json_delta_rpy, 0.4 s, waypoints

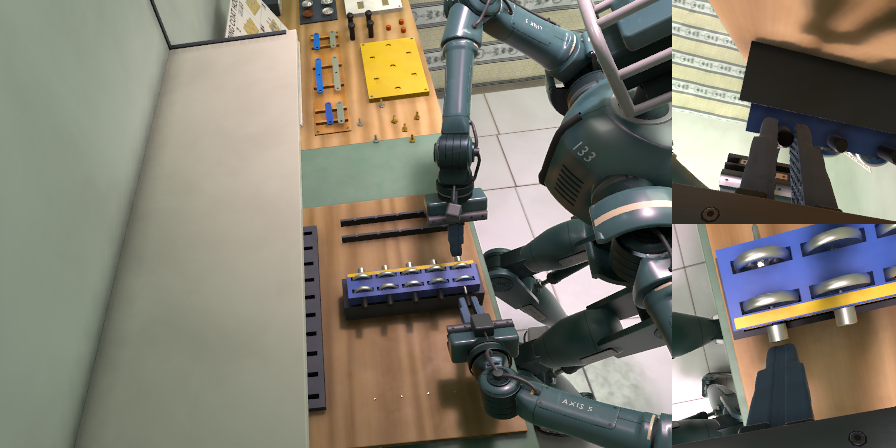R 327 125 90, -6 34 -94, 99 17 0, 0. L 306 249 85, 16 -93 -34, 99 17 0, 11. Base. Camera 397 777 969, 15 -62 -77, -99 -11 -11

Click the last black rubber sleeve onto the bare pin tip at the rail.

{"right": {"position": {"x": -0.8, "y": 5.3, "z": 0.1}}, "left": {"position": {"x": 1.1, "y": -6.3, "z": 0.0}, "rotation": {"roll": -0.5, "pitch": 0.0, "yaw": 0.0}, "grip": 0.01}}
